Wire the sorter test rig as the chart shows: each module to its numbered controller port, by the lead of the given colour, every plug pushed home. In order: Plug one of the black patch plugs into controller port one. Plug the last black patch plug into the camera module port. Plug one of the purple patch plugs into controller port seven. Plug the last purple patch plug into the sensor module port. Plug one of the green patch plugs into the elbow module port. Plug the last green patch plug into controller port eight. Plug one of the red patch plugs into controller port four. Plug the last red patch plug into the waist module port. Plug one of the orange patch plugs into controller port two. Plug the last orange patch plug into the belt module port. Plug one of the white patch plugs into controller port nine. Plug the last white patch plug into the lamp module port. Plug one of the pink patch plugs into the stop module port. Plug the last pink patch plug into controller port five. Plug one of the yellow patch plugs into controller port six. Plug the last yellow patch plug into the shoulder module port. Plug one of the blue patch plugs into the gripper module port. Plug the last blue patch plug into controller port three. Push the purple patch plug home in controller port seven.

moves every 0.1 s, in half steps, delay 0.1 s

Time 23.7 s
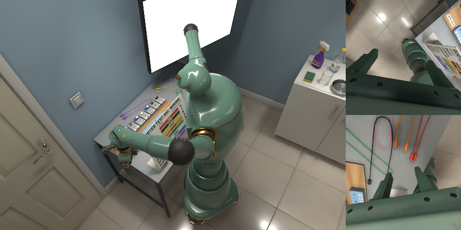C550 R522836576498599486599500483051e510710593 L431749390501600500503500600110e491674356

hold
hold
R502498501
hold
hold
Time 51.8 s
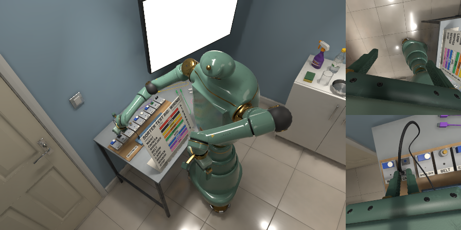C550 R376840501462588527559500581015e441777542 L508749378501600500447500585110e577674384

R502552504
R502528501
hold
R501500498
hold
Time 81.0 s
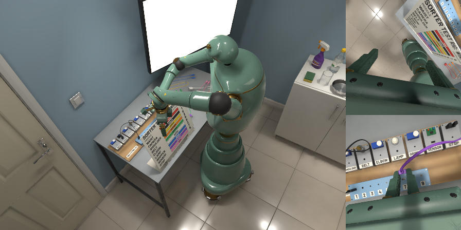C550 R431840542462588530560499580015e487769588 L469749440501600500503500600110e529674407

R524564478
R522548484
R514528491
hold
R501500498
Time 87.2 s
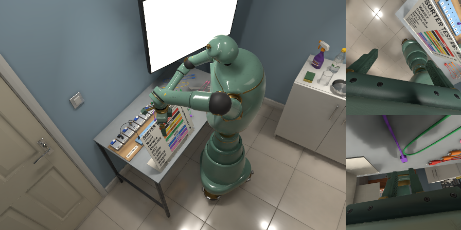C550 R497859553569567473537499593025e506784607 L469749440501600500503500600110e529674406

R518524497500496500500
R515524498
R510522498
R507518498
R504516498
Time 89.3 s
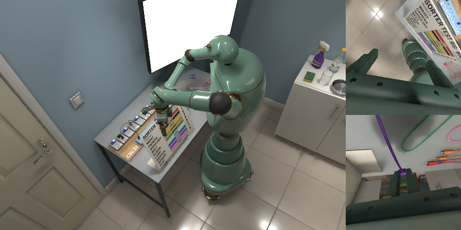C550 R492846555545587481539500592015e508775618 L469749440501600500503500600110e529674406

R406464538528512559500
R401472541531512559500
R401476541533512560500
R401478541533512560500
R397476543534512559500
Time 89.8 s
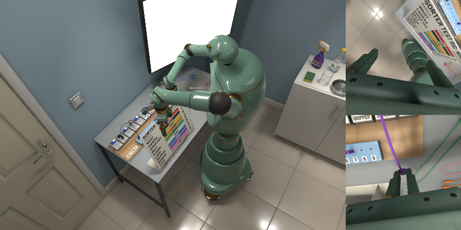C550 R466838565492600505550500587015e508767623 L469749440501600500503500600110e529674406

R394474546536512556500
R390478547538512554500
R396506547533510547500
R412540540525506538500
R446566525516502522500
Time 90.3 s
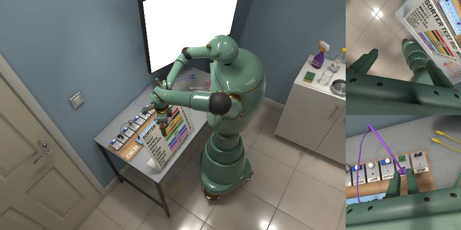C550 R438835577451580535559500581015e503770617 L469749440501600500503500600110e529674407

R481576510506500508500e496530468
R499570502e498524475
R503554500e500520482
R504532501e501512490
hold
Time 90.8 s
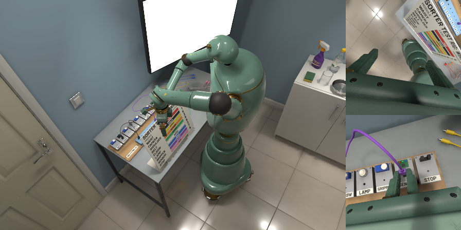C550 R433851579447575539559500580015e502777609 L469749440501600500503500600110e529674407

hold
hold
hold
hold
R499506502
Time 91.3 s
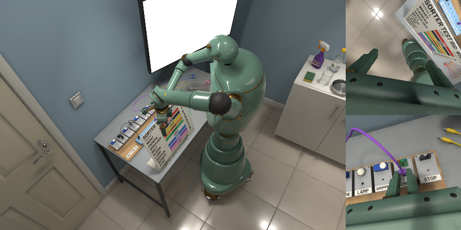C550 R433852579447575539559500581015e502778609 L469749440501600500503500600110e529674406

R497512500
R498514499
R500514500
R501514498
R503514500
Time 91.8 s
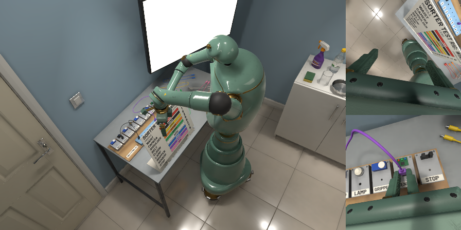C550 R433856579447575539559500581015e502779607 L469749440501600500503500600110e529674406

R502512501
R500512500
R500510500
hold
hold
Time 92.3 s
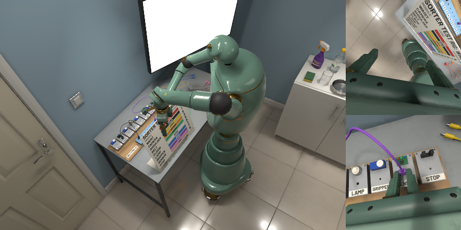C550 R433857579446575539559500581015e502780606 L469749440501600500503500600110e529674406

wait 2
R499512502
R499516502
R499518502
R499516502
hold
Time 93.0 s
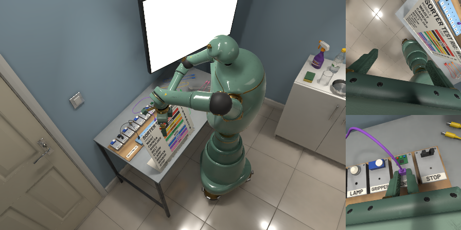C550 R433858579446574540559500581015e502781605 L469749440501600500503500600110e529674406

hold
R499516502497500497500
hold
R499514502
R499508502
R499502502497500497517
R499500502
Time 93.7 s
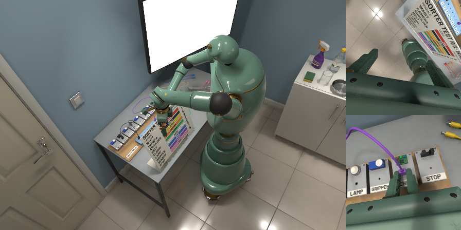C550 R433858579446574540559500580015e503781605 L469749440501600500503500600110e529674406

hold
hold
R503496500
R507492495
R512484492
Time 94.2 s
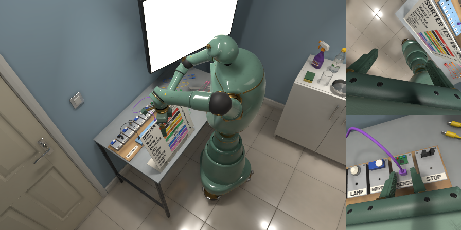C550 R433858579447575539559501580032e503780606 L469749440501600500503500600110e529674406

R520470486e501490514
R528454480500500500534e500486518
R532426475501498498500e503480524
R532408475507492495500e502476525
R524422484520476486500e493470518
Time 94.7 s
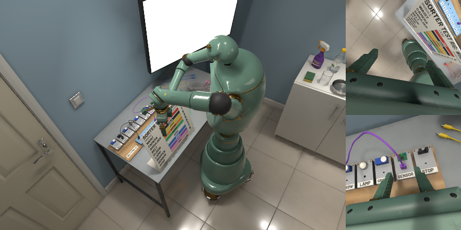C550 R438850575446575538559501581049e504778611 L469749440501600500503500600110e529674406

R514446493531460477500
R513460503538452472500
R519464509539452470500
R527472518540454469500
R532482528540454469500
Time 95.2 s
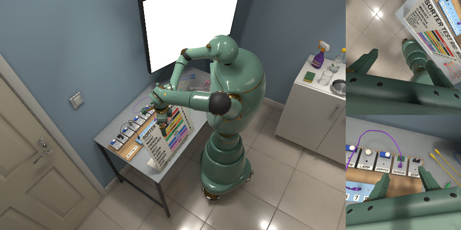C550 R444833573447575540525469592066e502770615 L469749440501600500503500600110e529674406

R532496533540454469500e501474520
R534506537542456467500
R532510536543458466500
R534514537543460463500
R535516539541462462500
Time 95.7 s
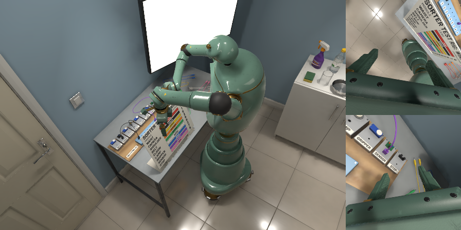C550 R452832582451573547474436573066e502764620 L469749440501600500503500600110e529674406

R537516540540464460500
R537516540541464459500
R537516540540466458500
R538516541539468455500e497494500
R540518545538470453500e496494499
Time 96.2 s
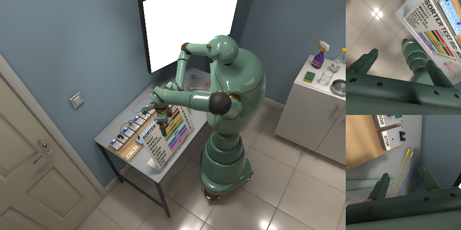C550 R462836592459570559431434530066e504763621 L469749440501600500503500600110e529674406

R542520547538472451500
R543520548536474449500
R546526551535474448500
R543534554533476447500
R535546551526482451500
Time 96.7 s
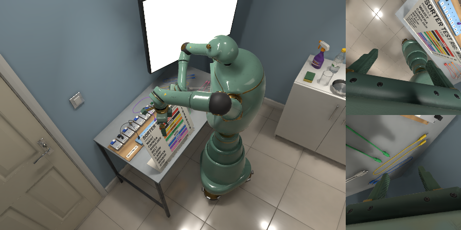C550 R472841604470564571407465492066e504763621 L469749440501600500503500600110e530674406

R523554544520488462500
R511552533511492478500
R501544520
R499526510
hold
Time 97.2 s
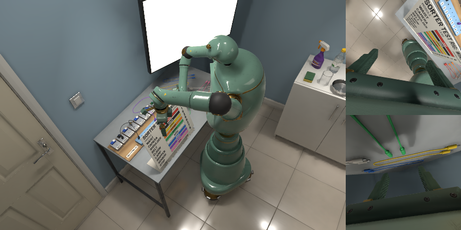C550 R478855616480557580403500476066e504769618 L469749440501600500503500600110e530674406

hold
hold
R495514509500498500460
R488530516500496500460
R487540518499494502463e514526493
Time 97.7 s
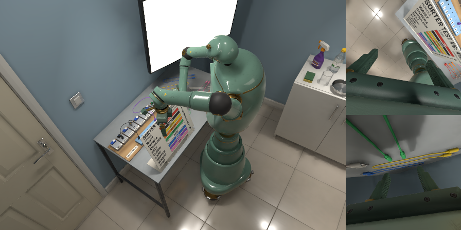C550 R477858617480557579403500475045e505770618 L469749440501600500503500600110e529674407

R487542518499494502500e514526493
R493536515
R498528506
R500520500
R500514500
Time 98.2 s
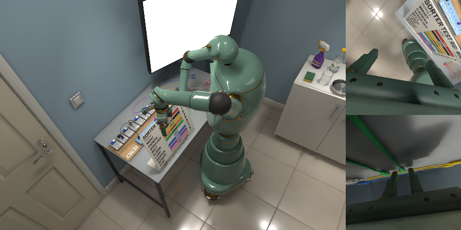C550 R475868620477558578404499472024e506776615 L469749440501600500503500600110e529674406

hold
R500504500
R500504500498500499476
hold
hold
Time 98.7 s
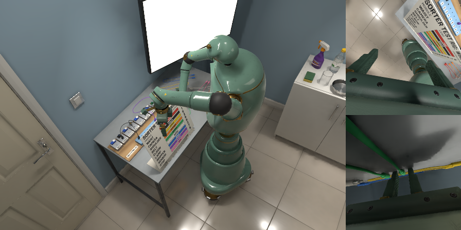C550 R474869620477557578404499472011e506777614 L469749440501600500503500600110e529674406

hold
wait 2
R504478495
R505448488500504500500
R504412483499526502500
R508394475500550500500e480454511
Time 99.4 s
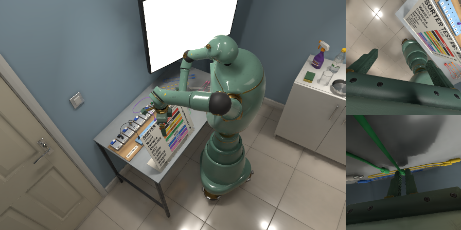C550 R475864619477558578404499473011e507774617 L469749440501600500503500600110e529674407

R496398462498562499500e459456486
R479416448498566499500e443460461
R463442436494568500500
R451462425490570502500
R442476420488568505500
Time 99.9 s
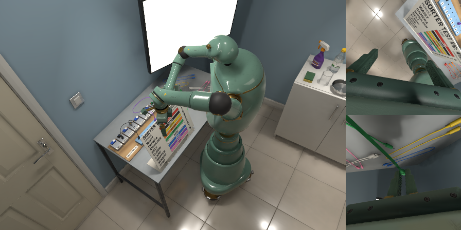C550 R473842610515560579402499519011e496764612 L469749440501600500503500600110e529674407

R439482418484564510500
R436488418480562517500
R434488421476558524500
R431490421474554533500
R426490420474550539500
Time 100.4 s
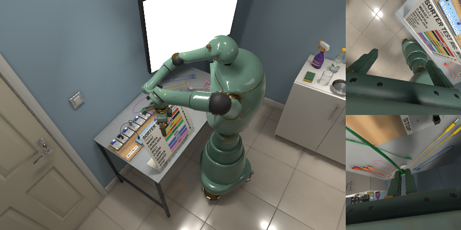C550 R457837589550572548431499572011e485762592 L469749440501600500503500600110e529674407

R424492423473544546500
R421492426475536553500
R422490432479530558500
R420486433479526561500
R422486435482522564500
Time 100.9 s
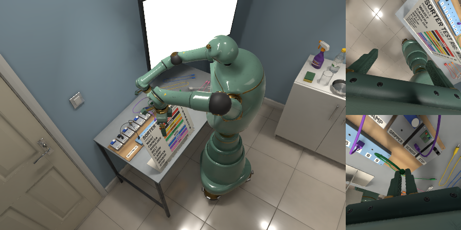C550 R435835566524597509468499595011e484758592 L469749440501600500503500600110e529674406

R420486436485516566500
R418486436485512569500
R418490436485508569500
R425516440489504565500
R435544446491502556500
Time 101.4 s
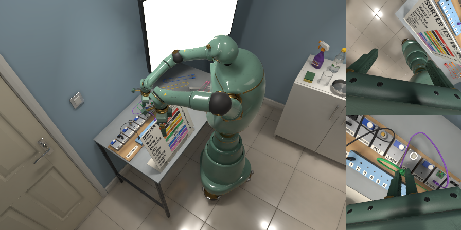C550 R414832549467594494483500599011e486760596 L469749440501600500503500600110e529674406

R461566466494500534500
R485576484
R498568496500498506500
R503552500e505522473
R503530503
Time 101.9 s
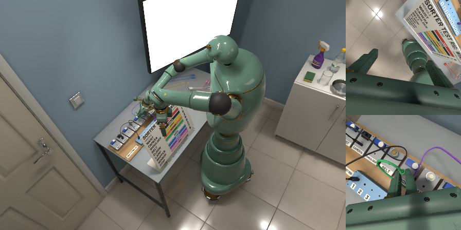C550 R405846540445583490484501599011e488772586 L469749440501600500503500600110e529674407

hold
hold
hold
hold
hold
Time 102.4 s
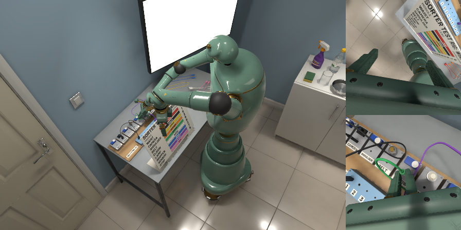C550 R405852540444582491484500599011e488773584 L469749440501600500503500600110e529674406

R501506498
R500512497498500499500
R498514499
R500514500
R501514498
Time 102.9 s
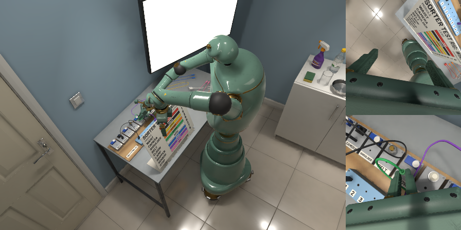C550 R405853540444582490483501599011e489774582 L469749440501600500503500600110e529674406

R500512500
R502512501
R502514501
hold
hold
